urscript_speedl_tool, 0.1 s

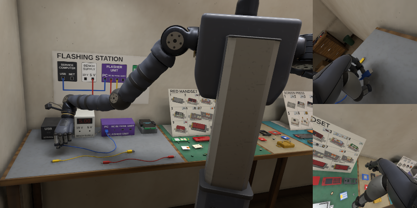R 500 225 1204, 0 100 0, 18 0 98, 96, tips 15 -12 123, 21 106 124, 4 106 125, -13 107 122, -28 104 102. L -407 511 943, 0 100 0, -5 0 100, 5, tips 19 -33 106, 18 -60 108, 7 -45 63, -10 -43 56, -22 -41 51. Base. Camera 1341, 2 27 96, 100 -8 0

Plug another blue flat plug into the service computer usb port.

speedl(in_tool([0.000, 0.000, 0.000, 0.00, 0.00, 0.00]), a=5) # right
rq_move(0) # right
set_thumb([0.000, 0.000, 0.000]) # right
set_index([0.000, 0.000, 0.000]) # right
set_middle([0.000, 0.000, 0.000]) # right
set_ring([0.000, 0.000, 0.000]) # right
set_little([0.000, 0.000, 0.000]) # right
speedl(in_tool([0.047, -0.005, -0.013, 0.00, -0.02, 0.70]), a=5) # left
rq_move(255) # left
set_thumb([0.000, 0.000, 0.000]) # left
set_index([0.000, 0.000, 0.000]) # left
set_middle([0.000, 0.000, 0.000]) # left
set_ring([0.000, 0.000, 0.000]) # left
set_little([0.000, 0.000, 0.000]) # left
set_base([0.000, 0.000, 0.00])
